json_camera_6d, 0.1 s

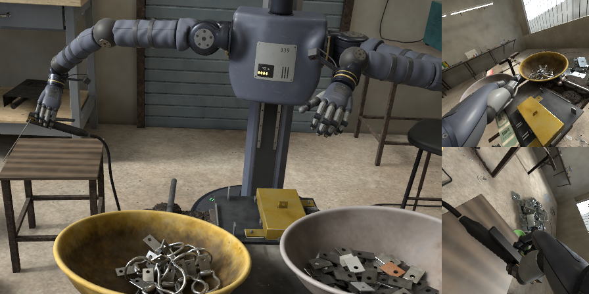R -634 -90 1878, -37 81 45, 12 52 -84, 22, tips 16 28 124, 22 66 126, 4 65 125, -12 61 121, -28 64 109. L 227 -38 1239, -41 88 22, 18 -16 97, 0, tips 65 -96 80, 23 -81 105, 5 -85 111, -13 -81 108, -32 -73 94. Base. Camera 1296, 6 -91 -42
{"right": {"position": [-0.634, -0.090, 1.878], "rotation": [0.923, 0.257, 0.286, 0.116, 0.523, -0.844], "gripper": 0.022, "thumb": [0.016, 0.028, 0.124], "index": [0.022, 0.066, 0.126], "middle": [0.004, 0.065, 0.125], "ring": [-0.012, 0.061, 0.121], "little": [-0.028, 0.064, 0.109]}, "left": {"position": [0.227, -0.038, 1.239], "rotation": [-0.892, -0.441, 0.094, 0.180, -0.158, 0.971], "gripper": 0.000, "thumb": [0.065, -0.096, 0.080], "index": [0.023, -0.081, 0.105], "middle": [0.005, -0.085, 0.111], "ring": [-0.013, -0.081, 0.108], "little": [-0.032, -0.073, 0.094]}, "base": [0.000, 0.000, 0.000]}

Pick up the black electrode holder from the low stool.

{"right": {"position": [-0.634, -0.092, 1.877], "rotation": [0.925, 0.250, 0.285, 0.119, 0.524, -0.844], "gripper": 0.007, "thumb": [0.013, 0.059, 0.112], "index": [0.021, 0.045, 0.118], "middle": [0.004, 0.057, 0.122], "ring": [-0.012, 0.058, 0.120], "little": [-0.028, 0.064, 0.109]}, "left": {"position": [0.228, -0.038, 1.239], "rotation": [-0.892, -0.442, 0.093, 0.180, -0.158, 0.971], "gripper": 0.000, "thumb": [0.065, -0.096, 0.080], "index": [0.023, -0.080, 0.105], "middle": [0.005, -0.084, 0.111], "ring": [-0.013, -0.078, 0.106], "little": [-0.031, -0.069, 0.091]}, "base": [0.000, 0.000, 0.000]}
